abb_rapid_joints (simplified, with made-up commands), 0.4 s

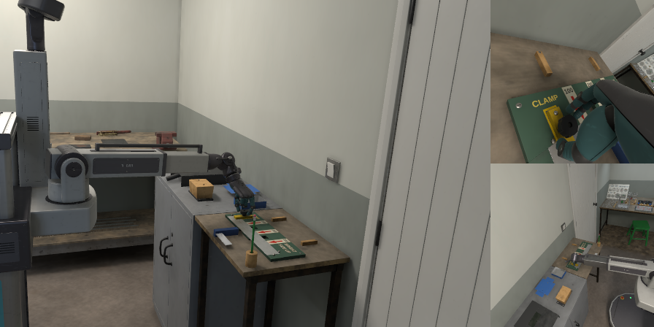R joints -9 87 175 -35 -74 72, 765 17 48, -1 0 -100, 54 -84 -1, 42, tips 15 19 122, 24 76 123, 6 76 123, -8 30 72, -18 31 65. Torso joints 688. Base. Camera -11 -1730 739, 39 89 -24, 92 -38 7
MoveAbsJ [-8.9,86.6,175.1,-34.7,-73.8,72.1], v10, fine, tool0;
g_MoveTo 42.2;
Set_thumb [14.8,18.7,121.7];
Set_index [24.1,76.0,123.3];
Set_middle [6.2,75.7,122.7];
Set_ring [-7.9,29.5,71.8];
Set_little [-17.8,30.8,65.0];
Set_torso [687.8];
Set_base [0.0,0.0,0.0];

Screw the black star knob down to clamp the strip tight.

MoveAbsJ [-1.6,86.3,126.8,-7.2,-50.4,11.9], v500, fine, tool0;
Set_thumb [15.1,18.8,121.7];
Set_index [24.0,76.1,123.3];
Set_middle [6.2,75.8,122.7];
Set_ring [-8.8,31.2,77.1];
Set_little [-17.7,31.7,69.2];
